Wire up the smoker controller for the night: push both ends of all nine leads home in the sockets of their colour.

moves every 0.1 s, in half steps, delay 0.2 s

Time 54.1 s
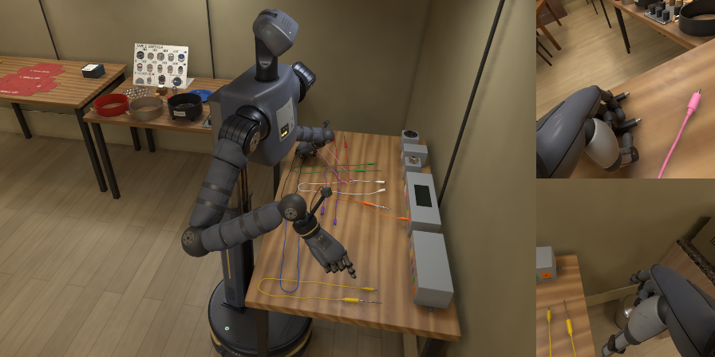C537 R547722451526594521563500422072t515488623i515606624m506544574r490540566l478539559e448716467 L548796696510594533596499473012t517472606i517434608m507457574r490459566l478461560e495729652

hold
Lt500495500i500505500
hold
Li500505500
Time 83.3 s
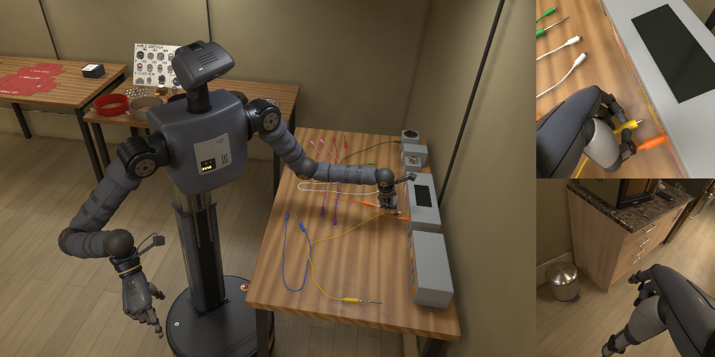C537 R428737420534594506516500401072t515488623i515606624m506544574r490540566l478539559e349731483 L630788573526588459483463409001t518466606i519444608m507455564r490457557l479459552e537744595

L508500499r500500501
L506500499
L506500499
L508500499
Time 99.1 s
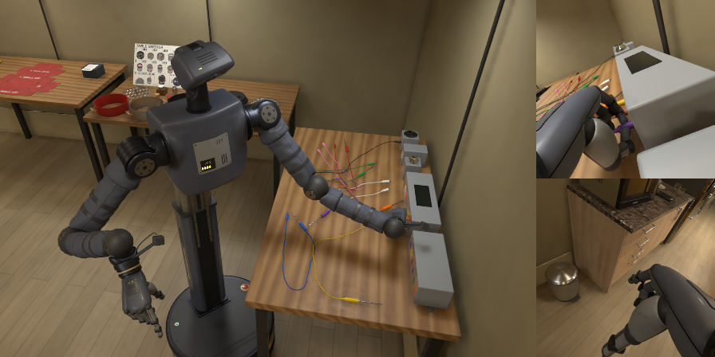C537 R427737420534594506516500401072t515488623i515606624m506544574r490540566l478539559e349731483 L634787557537588530486537408000t517463606i518444609m507455563r490457556l478459551e543738556

hold
L500500498t502482488i504519487
L502500498t501493496i502507496
Lt500501500i500499500
L504500498t500502500i499498500
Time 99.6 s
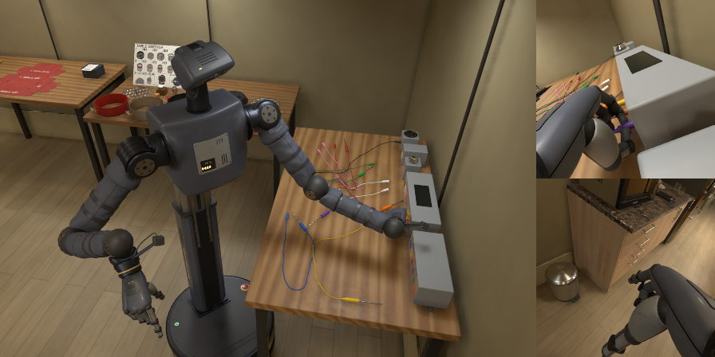C537 R427737420534594506516500401072t515488623i515606624m506544574r490540566l478539559e349731483 L634787557537588530487537408000t517464606i519444609m507455562r490457556l478459551e543738556

Lt500504500i499497500
L500500500t500505501i499497499
L494494499t500508501i499491498m500501505r500500503l500501501
L488484497500502500500t500505500m500501506r500501504l501502505
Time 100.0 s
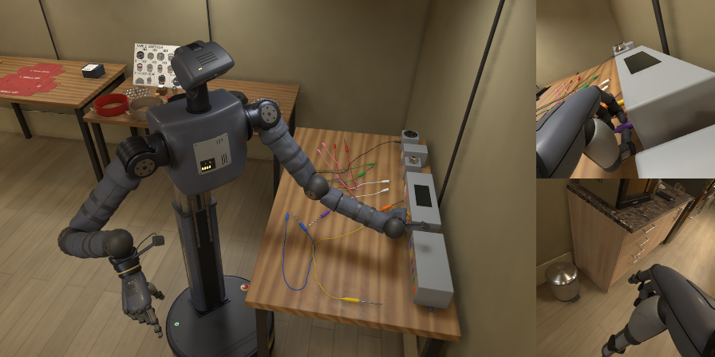C537 R427737420534594506516500401072t515488623i515606624m506544574r490540566l478539559e349731483 L634787556537588530487537408004t517467606i518440609m507455562r490457556l478459551e543738556

L479472492498510500500i499496499m500500506r500502507l501501504
L471464489496518500500m499500506r500501504
L460460484494534503500i500501500m499500505r500499503l500500502
L454458478492546503500m500500504r500500502
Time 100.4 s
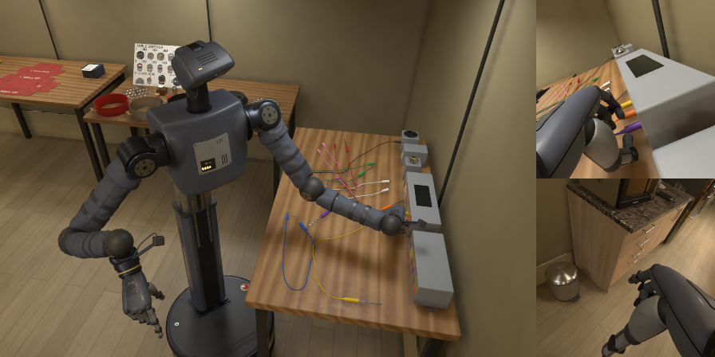C537 R427737420534594506516500401072t515488623i515606624m506544574r490540566l478539559e349731483 L631783555538588527482536408013t517472607i517433608m507456569r490459562l478460555e539741559

L447460473490552503500m500500502r500501503l500500502
L447464471490554505500i500501500e443528576
L445468471492554505500l500500502e453518575
L447470469492554505500e458512570
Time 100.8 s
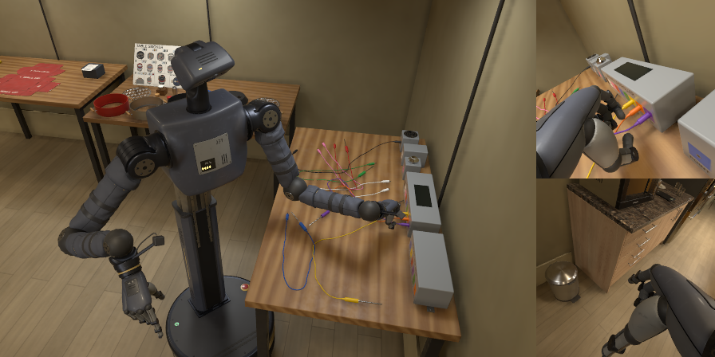C537 R427737420534594506516500401072t515488623i515606624m506544574r490540566l478539559e349731483 L620774549542591507450529418013t517473607i517433608m506456574r490460565l478460557e525751571

L447472467491554507500e466506565
L447472467493554509500l501501501e476498565
L447474467493554509500e486492564
L447476467493554511500
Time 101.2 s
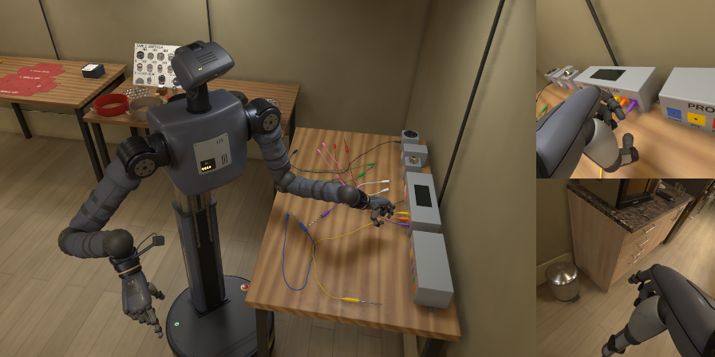C537 R427737420534594506516500401072t515488623i515606624m506544574r490540566l478539559e349731483 L608767541536592485420522445012t517473607i517434608m506456574r490460566l478460559e516754587

L449474467495554511500
L449474467497554510500
L449476467497554510500
L449476465499554512500
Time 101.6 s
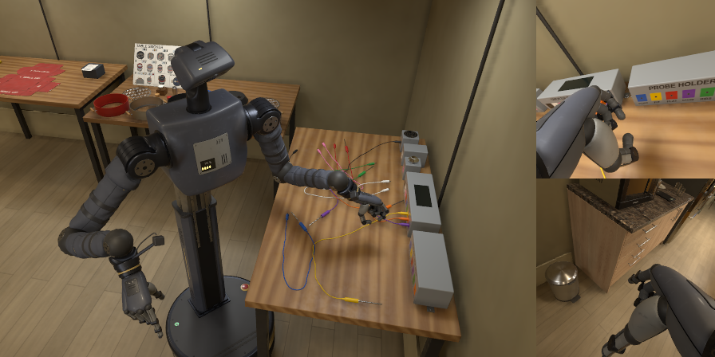C537 R427737420534594506516500401072t515488623i515606624m506544574r490540566l478539559e349731483 L595762533519593470403514482012t517473607i517434608m506456574r490460566l479461560e514752600

L448474463499554512500e542470540
L451476464501554512500
L457478470501548510500
L463480473501540508500
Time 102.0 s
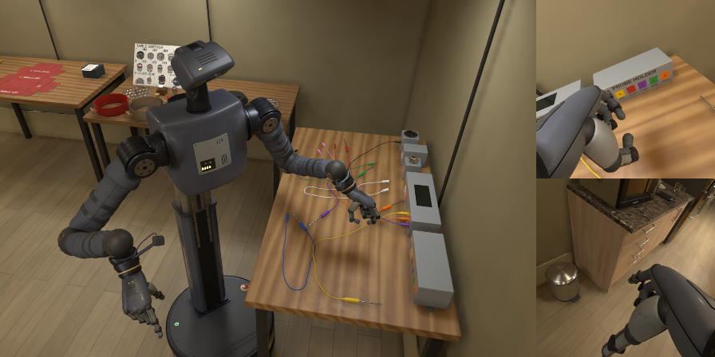C537 R427737420534594506516500401072t515488623i515606624m506544574r490540566l478539559e349731483 L582756525498594466403506523012t517473607i517434608m506456574r490460566l479461560e520747610

L470484477501528506500
L476488480503520506500
L487492489
hold
